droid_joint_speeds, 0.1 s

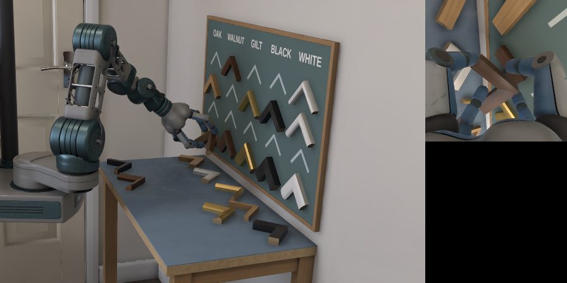R joints 40 -110 14 121 39 4 79, 539 235 136, 76 24 -60, 62 -54 57, 84, tips 0 -51 157, 33 0 154, 0 53 158, -33 0 154. Torso joints 461. Base. Camera 406 -1628 641, 9 96 -27, 100 -7 5

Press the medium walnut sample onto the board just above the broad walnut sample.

[0.07, -0.33, 0.27, 0.18, 0.67, -0.69, 0.53, 0.57, 0.000, 0.000, 0.000, 0.000, 0.000, 0.000, 0.000, 0.000, 0.000, 0.000, 0.000, 0.000, 0.000, 0.000, 0.000, 0.00]
